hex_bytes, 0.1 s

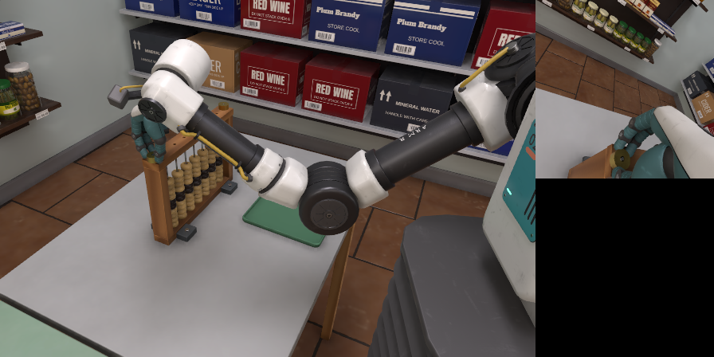R -203 421 684, 0 100 -1, -68 1 73, 17, tips 13 32 123, 24 63 124, 6 65 125, -10 43 56, -22 42 51. Base. Camera 650, 3 57 82, 100 -4 0

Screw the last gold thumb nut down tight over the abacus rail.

80B7FE7FF800800800F9D7E07B083680581E813807836817800800800800800800800800800
